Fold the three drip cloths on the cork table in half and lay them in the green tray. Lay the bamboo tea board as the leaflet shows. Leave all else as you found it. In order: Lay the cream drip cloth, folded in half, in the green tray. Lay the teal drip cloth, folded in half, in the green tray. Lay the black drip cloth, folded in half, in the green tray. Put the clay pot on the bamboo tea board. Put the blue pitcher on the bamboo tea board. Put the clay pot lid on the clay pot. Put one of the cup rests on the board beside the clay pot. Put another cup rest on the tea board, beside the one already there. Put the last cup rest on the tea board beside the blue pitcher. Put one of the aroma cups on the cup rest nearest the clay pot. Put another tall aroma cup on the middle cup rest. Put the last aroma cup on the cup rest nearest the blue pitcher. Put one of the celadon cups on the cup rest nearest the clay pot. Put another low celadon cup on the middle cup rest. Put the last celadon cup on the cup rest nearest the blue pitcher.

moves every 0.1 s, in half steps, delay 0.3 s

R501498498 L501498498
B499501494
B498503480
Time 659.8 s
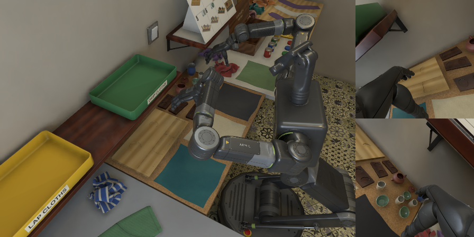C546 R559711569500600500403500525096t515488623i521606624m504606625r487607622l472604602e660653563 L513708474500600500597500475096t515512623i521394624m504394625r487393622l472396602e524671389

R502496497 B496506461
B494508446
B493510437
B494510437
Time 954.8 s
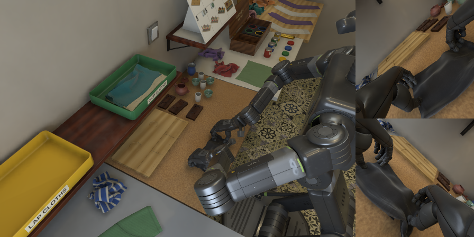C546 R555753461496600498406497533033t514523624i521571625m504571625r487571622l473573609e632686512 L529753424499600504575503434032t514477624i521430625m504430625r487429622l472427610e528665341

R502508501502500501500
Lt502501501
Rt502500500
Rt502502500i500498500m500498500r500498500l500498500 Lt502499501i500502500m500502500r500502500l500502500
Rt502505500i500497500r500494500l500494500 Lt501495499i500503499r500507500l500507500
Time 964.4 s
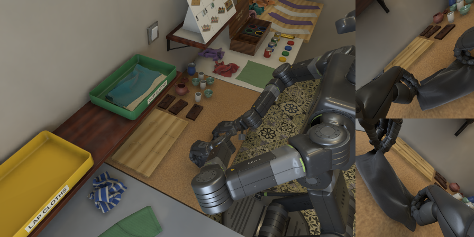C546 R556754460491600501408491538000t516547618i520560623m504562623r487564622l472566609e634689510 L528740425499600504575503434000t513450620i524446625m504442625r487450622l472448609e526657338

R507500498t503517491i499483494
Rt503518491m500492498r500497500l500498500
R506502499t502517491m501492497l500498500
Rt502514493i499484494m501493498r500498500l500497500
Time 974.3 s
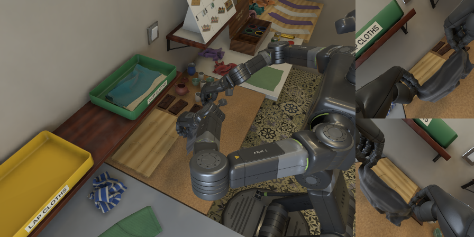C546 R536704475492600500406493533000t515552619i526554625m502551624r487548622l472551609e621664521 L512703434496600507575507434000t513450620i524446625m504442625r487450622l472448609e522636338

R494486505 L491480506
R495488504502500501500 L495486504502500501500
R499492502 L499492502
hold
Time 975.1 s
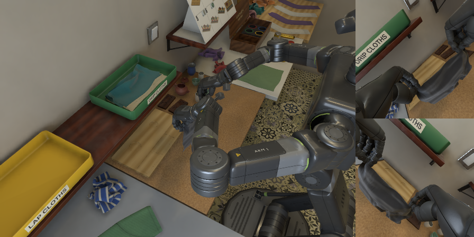C546 R533699477491600501406491533000t515552619i526554625m502551624r487548622l472551609e620662522 L509697436495600508575509434000t513450620i524446625m504442625r487450622l472448609e522633338

hold
R504498498
hold
hold
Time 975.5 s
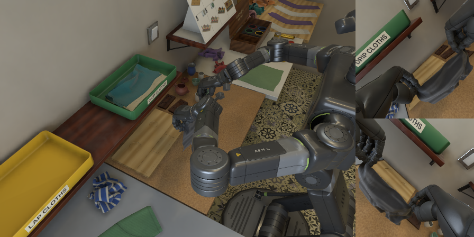C546 R533699477491600501406491533000t515552619i526554625m502551624r487548622l472551609e620662522 L509696436495600508575509434000t513450620i524446625m504442625r487450622l472448609e522633338

hold
hold
hold
hold
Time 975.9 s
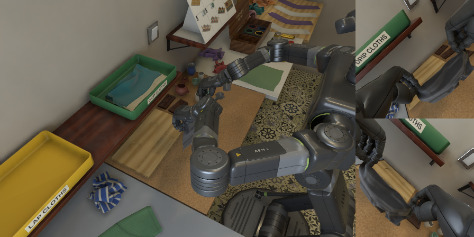C546 R533699477491600501406491533000t515552619i526554625m502551624r487548622l472551609e620662522 L509696436495600508575509434000t513450620i524446625m504442625r487450622l472448609e522633338

hold
hold
hold
hold
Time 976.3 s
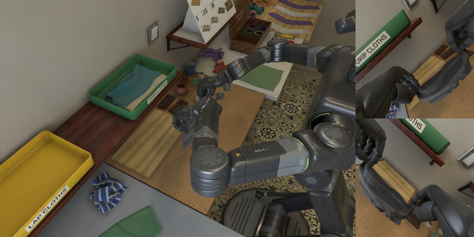C546 R533699477491600501406491533000t515552619i526554625m502551624r487548622l472551609e620662522 L509696436495600508575509434000t513450620i524446625m504442625r487450622l472448609e522633338

hold
hold
R502498501
R499504502 L499502502
R496512505 L495508504
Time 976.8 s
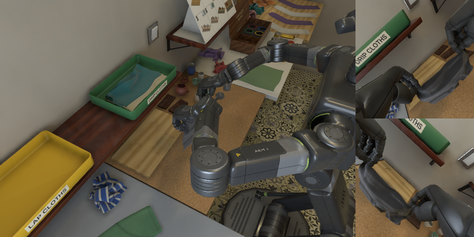C546 R533699477491600501406491533000t515552619i526554625m502551624r487548622l472551609e620662522 L509696436495600508575509434000t513450620i524446625m504442625r487450622l472448609e522633338

R494522505e501504498 L494516505
R494530505e501506498 L494520505
R495532504 L495522504
R499532502 L497524500
R501532498 L501526498
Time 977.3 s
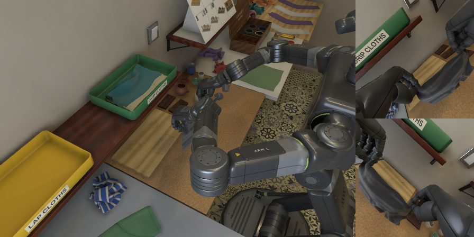C546 R532701478491600501406491533000t515552619i526554625m502551624r487548622l472551609e620662521 L508698436495600508575509434000t513450620i524446625m504442625r487450622l472448609e522634339

R505532496 L507528498
R512532494 L511528496e500512503
R516528492 L516528492e500508503
R520528490 L520528490e501512498
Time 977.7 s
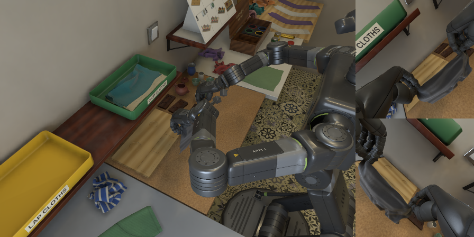C546 R531708478491600501406491533000t515552619i526554625m502551624r487548622l472551609e620665520 L507703437495600508575509434000t513450620i524446625m504442625r487450622l472448609e522637340

R520528490 L521528488
R521526488 L520524487
R522524487 L522524487
R522524487 L524522488
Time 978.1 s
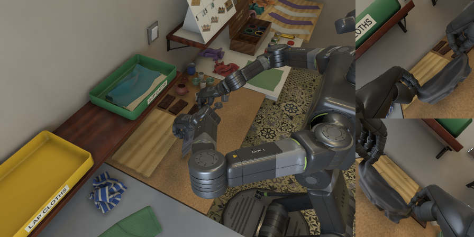C546 R533715477491600501406491533000t515552619i526554625m502551624r487548622l472551609e622668520 L510710435495600508575509434000t513450620i524446625m504442625r487450622l472448609e522640340

R524522488 L524522488
R525524486 L525522486
R525522486 L524524485
R525524486 L524522485
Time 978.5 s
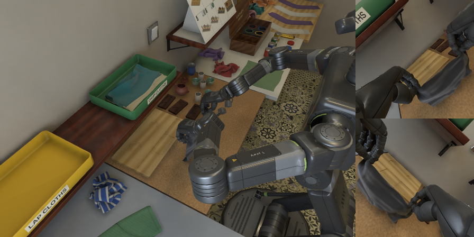C546 R537720474491600501406491533000t515552619i526554625m502551624r487548622l472551609e625672519 L513715433495600508575509434000t513450620i524446625m504442625r487450622l472448609e522643339

R524524488 L525524486
R524524488e513510500 L524522488
R524524488500500503500e511508498 L524524488
R525524486e512512497 L524522488502500501500
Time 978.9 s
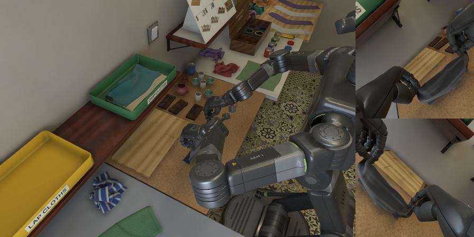C546 R542725472491600501406491533000t515552619i526554625m502551624r487548622l472551609e627675519 L518720430495600508575509434000t513450620i524446625m504442625r487450622l472448609e523647337

R525524486 L526524485
R526522485500500503500 L526522485502500504500
R528520483 L526522485
R530522483502500504500 L529522484502500504500e508520493
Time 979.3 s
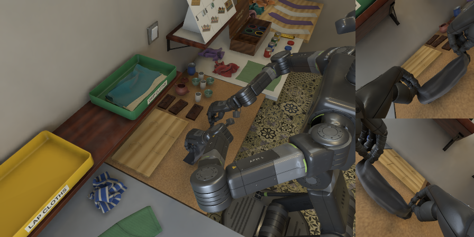C546 R546730469490599501406490533000t515552619i526554625m502551624r487548622l472551609e630677518 L522724428495600508575509434000t513450620i524446625m504442625r487450622l472448609e524650336

R526520485502500504500 L528520483505498504500e508516493
R517516490502500507500 L518516489505498504500e508516493
R507510498502500507500 L504512498504500505500e505514496
R490506507502500507500 L486508509505500506500e502510504
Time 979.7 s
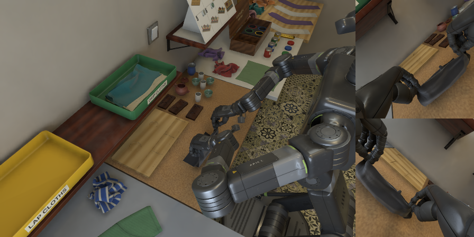C546 R551734466488599501406489533000t515552620i526554625m502551624r487548622l472551609e633681517 L527729425493599509575512434000t513450620i524446625m504442625r487450622l472448609e526655334

R479504514502500507500 L474506518505500506500
R471502518501500508500 L467504520505500506500
R471502518503500510500 L466504519505500506500
R472502517503500510500 L468506519505500506500
